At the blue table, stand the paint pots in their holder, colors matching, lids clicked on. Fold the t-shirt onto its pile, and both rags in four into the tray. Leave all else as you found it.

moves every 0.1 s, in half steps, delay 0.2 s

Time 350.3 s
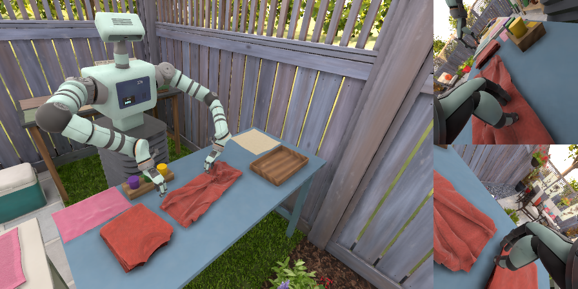C532 R448664414500600500574500433019t513524605i518555605m503555605e380574397 L498687480500600500556500583025t512480604i518442605m503442605e496617563

L498500502
hold
Lt500499501
Lt500498501i500502500m500502500
Lt500496500i500505500m500505500
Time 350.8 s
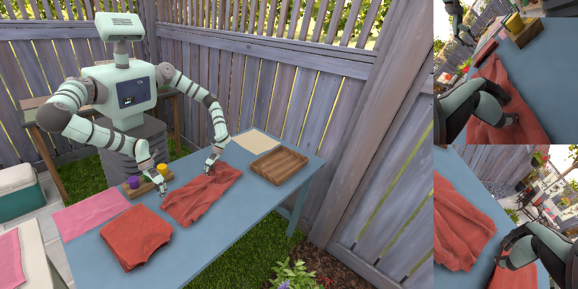C532 R448664414500600500574500433019t513524605i518555605m503555605e380574397 L498690480500600500556500583025t512480604i518442605m503442605e495618562

Lt501494500
Li500505500m500505500
Lt500495500i500505500m500505500
Lt500495500i500505500m500505500
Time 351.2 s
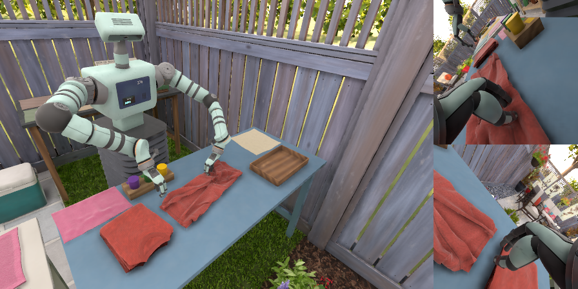C532 R448664414500600500574500433019t513524605i518555605m503555605e380574397 L498690480500600500556500583017t512476605i518446605m503447605e495618562

Lt500495500i500506500m500505500
Lt500494500i500506500m500505500
Lt500494500i500506500m500505500
Lt500493499i500507499m500506499
